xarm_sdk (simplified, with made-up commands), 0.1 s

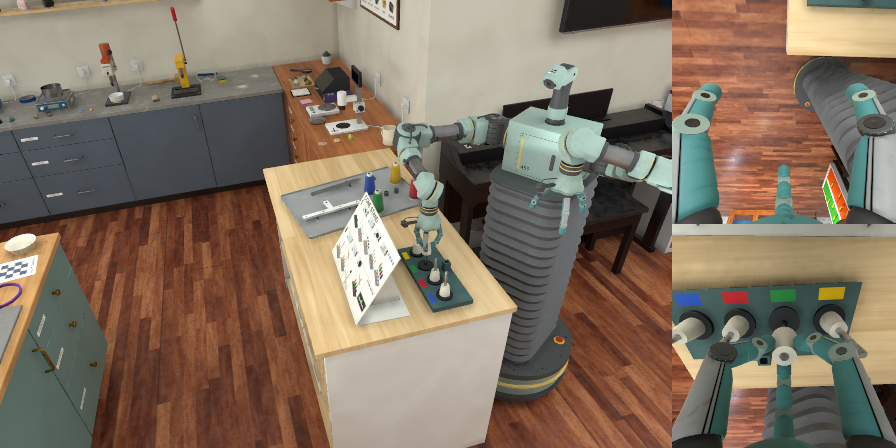R 507 -189 125, -1 0 -100, -90 -44 1, 24, tips 0 -20 146, 18 10 146, -18 10 146. L 404 206 377, 0 0 -100, 0 -100 0, 142, tips 0 82 147, 71 -41 147, -71 -41 147. Base. Camera 1721 605 1232, -57 -59 -57, -70 72 -5
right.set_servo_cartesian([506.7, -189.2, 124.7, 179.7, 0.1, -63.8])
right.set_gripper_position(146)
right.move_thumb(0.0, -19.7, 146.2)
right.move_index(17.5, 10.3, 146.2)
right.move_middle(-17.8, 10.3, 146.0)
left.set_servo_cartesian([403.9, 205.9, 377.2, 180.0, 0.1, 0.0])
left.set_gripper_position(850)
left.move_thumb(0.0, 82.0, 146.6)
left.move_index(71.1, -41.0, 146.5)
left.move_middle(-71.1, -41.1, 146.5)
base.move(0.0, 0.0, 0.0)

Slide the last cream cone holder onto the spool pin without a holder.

right.set_servo_cartesian([506.4, -189.1, 83.3, 179.8, 0.1, -63.8])
right.set_gripper_position(57)
right.move_thumb(0.0, -12.4, 143.3)
right.move_index(7.3, 4.6, 141.6)
right.move_middle(-8.2, 4.8, 141.4)
left.set_servo_cartesian([404.0, 205.7, 377.2, 180.0, 0.1, 0.0])
base.move(0.1, 0.0, 0.0)
